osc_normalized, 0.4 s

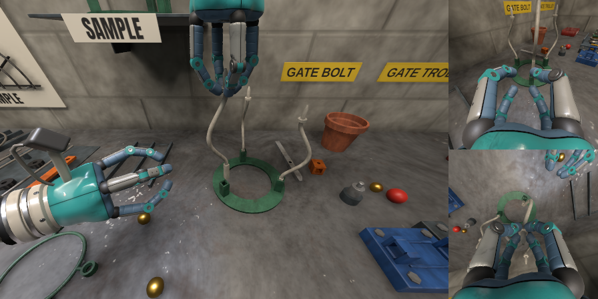R 397 14 269, 0 -1 -100, 93 37 0, 9, tips 0 -12 122, 12 0 121, 0 11 122, -11 0 122. L 341 124 142, 67 -72 -18, -45 -59 67, 33, tips 0 23 123, 23 0 123, 0 -23 123, -23 0 123. Base. Head 3 37. Camera 163 4 330, 80 4 -60, 5 -100 0

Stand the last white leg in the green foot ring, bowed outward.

[0.019, 0.011, -0.051, 0.011, 0.025, 0.038, 1.00, 0.000, 0.000, 0.000, 0.000, 0.000, 0.000, 0.000, 0.000, 0.000, 0.000, 0.000, 0.000, 0.000, 0.000, 0.000, 0.000, 0.000, 0.000, 0.48, 0.000, 0.000, 0.000, 0.000, 0.000, 0.000, 0.000, 0.000, 0.000, 0.000, 0.000, 0.000, 0.000, 0.000, 0.000, 0.000, 0.000]
